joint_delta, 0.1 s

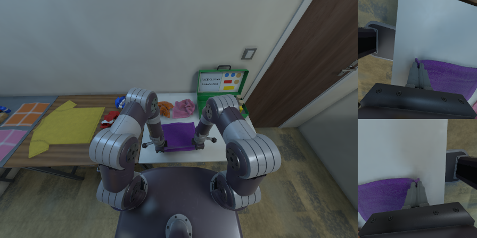R joints -13 20 62 91 0 7 -82, 338 -126 45, -1 0 -100, -100 -8 1, 4. L joints -16 30 45 108 2 -4 -72, 319 117 46, 2 0 -100, 100 8 2, 4. Torso joints 731. Base. Head 0 54. Camera 15 0 837, 58 0 -81, 0 -100 0

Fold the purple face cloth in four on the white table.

R505483472502497545498499 L510485456515476546514499 T502 B500500500 E500500
